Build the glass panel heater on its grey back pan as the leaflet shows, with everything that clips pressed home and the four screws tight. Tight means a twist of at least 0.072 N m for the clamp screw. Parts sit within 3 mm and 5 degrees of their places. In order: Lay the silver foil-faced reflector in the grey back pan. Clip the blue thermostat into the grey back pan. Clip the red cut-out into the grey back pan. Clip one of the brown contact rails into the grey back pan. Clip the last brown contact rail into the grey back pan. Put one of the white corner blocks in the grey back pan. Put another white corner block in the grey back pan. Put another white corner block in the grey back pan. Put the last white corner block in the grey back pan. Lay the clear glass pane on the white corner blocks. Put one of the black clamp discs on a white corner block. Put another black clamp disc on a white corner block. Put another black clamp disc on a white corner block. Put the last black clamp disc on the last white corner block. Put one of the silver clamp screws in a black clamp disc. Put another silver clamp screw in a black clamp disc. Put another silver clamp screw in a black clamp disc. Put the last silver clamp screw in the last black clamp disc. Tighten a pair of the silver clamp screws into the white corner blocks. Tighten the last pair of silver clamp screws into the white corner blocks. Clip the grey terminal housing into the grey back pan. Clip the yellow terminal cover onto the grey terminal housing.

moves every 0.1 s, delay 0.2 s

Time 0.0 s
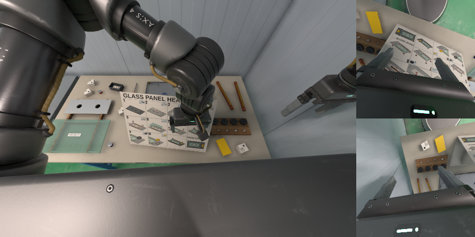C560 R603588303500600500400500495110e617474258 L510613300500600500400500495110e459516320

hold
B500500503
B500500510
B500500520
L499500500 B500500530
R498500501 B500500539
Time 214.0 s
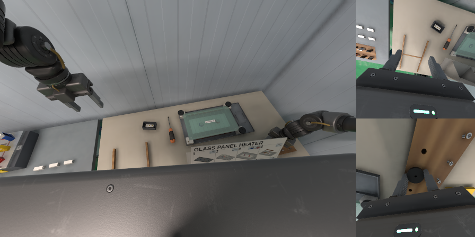C560 R644686308500600500566500425041e652565273 L419593315500600500598500521070e367506287

R491474502499498500500
R483475504499496500500
R471481508500493500500
R460488512500491500500e495497516
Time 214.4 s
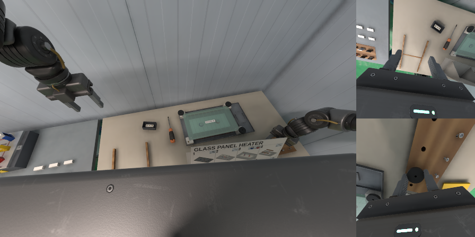C560 R642678309500600500568500426041e654561270 L419593315500600500598500521070e367507287

R449495513500489500500e489502529
R443498513500489500500
R439500510500489500500
R438500508500490500500
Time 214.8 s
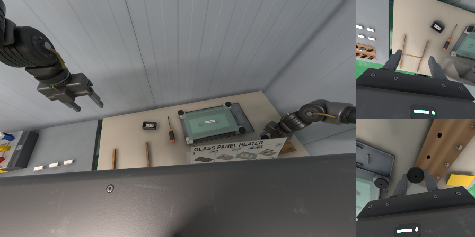C560 R626674313500600500576500435041e651561278 L419593315500600500598500521070e367506287

R438500504500491500500
R437500501499492500500e473510542
R438500499499493500500e468511543
R437499498500494501500e463511543
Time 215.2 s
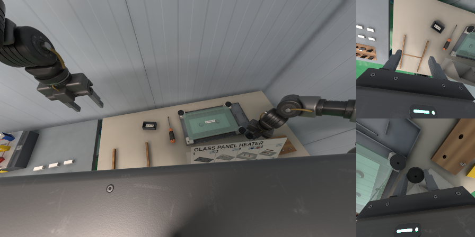C560 R603674316501600500584500445041e642566293 L419593315500600500598500521070e367506287

R438500496500494500500
R438500495500495500500
R438500494500495500500
R438500494500495500500
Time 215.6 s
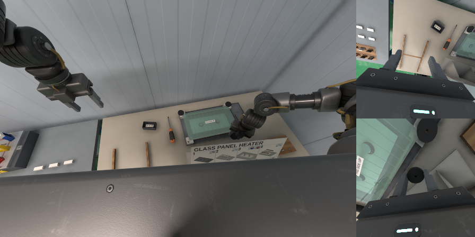C560 R579674316500600500588500453041e627571310 L419593315500600500598500521070e367507287

R438500494500495500500e440512536
R438500495500495500500e436509533
R438499495500495500500
R438499494500495500500
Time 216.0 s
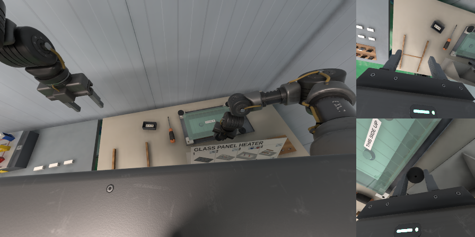C560 R556674314500600500591500458041e605576324 L419593315500600500598500521070e367506287

R441500494500495500500
R444500495500496501500
R452502495500496501500
R460504496500497500500
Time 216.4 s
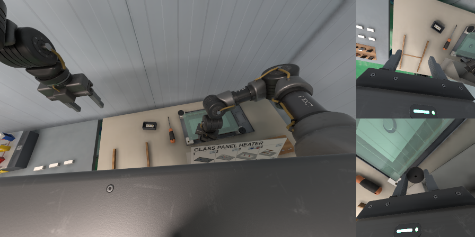C560 R533674312501600500593499464041e582579331 L419594315500600500598500521070e367507287

R472507497500498500500
R482508499500499500500e479504500
R491508499
R496506499
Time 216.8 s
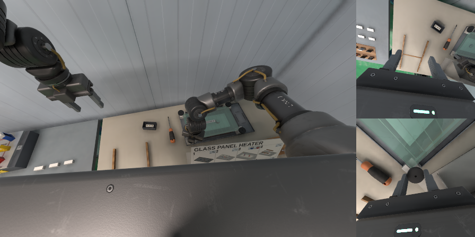C560 R518676311501600500595499467041e569582332 L419594315500600500598500521070e367507287

hold
R501501500
hold
hold
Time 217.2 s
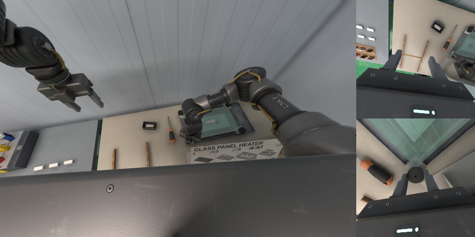C560 R517678311500600500595500468041e567583332 L419593315500600500598500521070e367507287

hold
R500503501
R501505501
R501507501
R500506501
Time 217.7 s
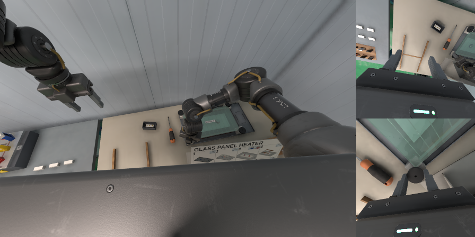C560 R517678311500600500595500468041e568583331 L419593315500600500598500521070e367507287

R500506500
R500504500
hold
R500502500
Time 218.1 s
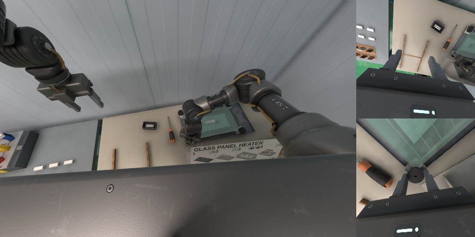C560 R517681311500600500595500468041e568585331 L419593315500600500598500521070e367507287

hold
hold
R500501500
R500499500
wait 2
R500500499
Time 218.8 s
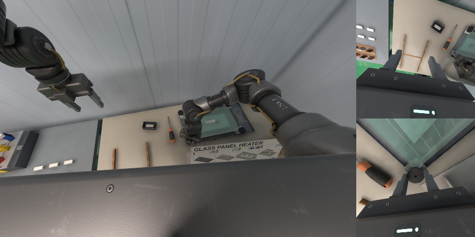C560 R517680311500600500595500468041e568585331 L419593315500600500598500521070e367507287

R500501499
R500502499
R500502500
hold
hold
